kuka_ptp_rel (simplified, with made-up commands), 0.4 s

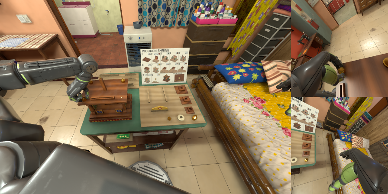R joints 103 73 -68 123 -101 101 -119, 410 -320 1182, 0 0 -100, 96 -26 0, 96, tips 15 -12 123, 21 106 124, 4 106 125, -13 107 122, -28 104 102. L joints 107 76 -116 111 82 -116 167, 325 464 981, 1 1 -100, 68 -73 0, 18, tips 16 -29 124, 23 -61 125, 6 -62 124, -10 -40 64, -21 -39 58. Torso joints 453. Base. Head 18 50. Camera 95 24 1417, 61 20 -77, 31 -95 0

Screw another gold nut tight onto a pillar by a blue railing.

R: PTP_REL {A1 0.04, A2 0.04, A3 0.03, A4 0.08, A5 0.05, A6 0.04, A7 0.04}
L: PTP_REL {A1 0.41, A2 5.32, A3 -0.03, A4 10.29, A5 -14.37, A6 3.31, A7 -20.40}
L: GRIP(2.9)
L: SET_thumb({thumb_x 0.1, thumb_y -1.4, thumb_z -0.4})
L: SET_index({index_x 0.4, index_y 1.0, index_z 0.1})
L: SET_middle({middle_x 0.1, middle_y 1.0, middle_z -0.8})
L: SET_ring({ring_x 0.1, ring_y 0.1, ring_z -3.2})
L: SET_little({little_x 0.5, little_y -0.7, little_z -2.7})
